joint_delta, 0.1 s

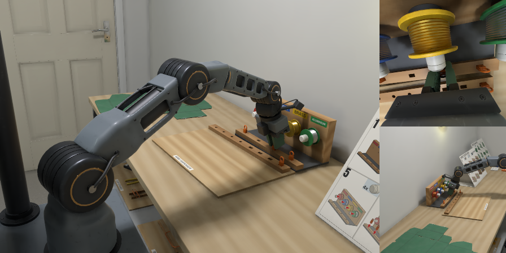R joints -17 56 55 -7 49 -162, 706 183 852, 36 1 -93, 5 -100 1, 15. Torso joints 402. Base. Camera -4 -639 1314, 40 84 -37, 90 -43 2

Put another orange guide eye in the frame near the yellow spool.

R500501501500498500515 B500500500
